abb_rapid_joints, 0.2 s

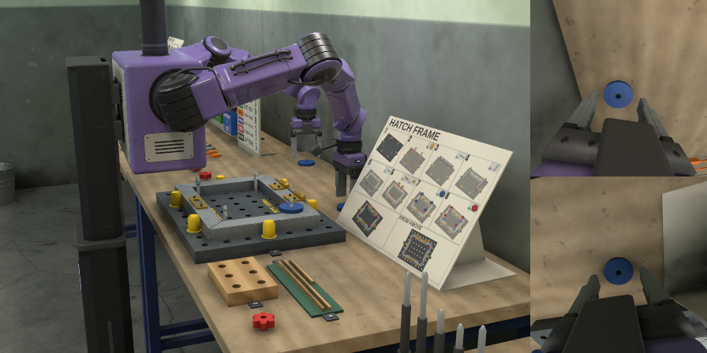R joints 110 8 45 82 -42 -65 71, 532 -50 857, 0 0 -100, 4 -100 0, 72. L joints 104 45 43 62 98 75 62, 596 429 857, 0 0 -100, -97 23 0, 72. Torso joints 752. Base. Camera -165 -1551 1384, 29 92 -27, 95 -30 -1
T_ROB_R: MoveAbsJ [109.7,8.2,45.1,81.5,-41.6,-64.6,70.9], vmax, fine, tool0;
T_ROB_R: g_MoveTo 72.4;
T_ROB_L: MoveAbsJ [104.3,44.6,42.6,62.0,98.1,75.2,62.0], vmax, fine, tool0;
T_ROB_L: g_MoveTo 71.9;
Set_torso [752.1];
Set_base [0.0,0.0,0.0];

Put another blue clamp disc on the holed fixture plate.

T_ROB_R: MoveAbsJ [107.6,7.3,44.0,80.6,-43.1,-62.2,70.4], vmax, fine, tool0;
T_ROB_L: MoveAbsJ [101.1,43.8,43.4,60.2,98.9,73.0,62.1], vmax, fine, tool0;
Set_base [-0.2,0.0,0.0];
